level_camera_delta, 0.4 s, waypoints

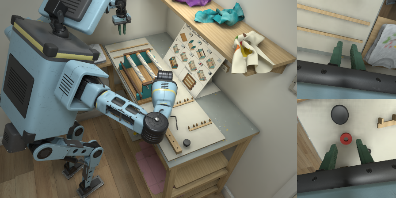R 99 932 857, 0 100 1, 91 0 41, 44. L -153 821 1430, -1 100 0, -91 -1 -41, 20. Base. Camera 992, 2 71 70, 100 -3 0

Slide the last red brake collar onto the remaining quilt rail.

R499537500500500500500 L500499500 B500500500
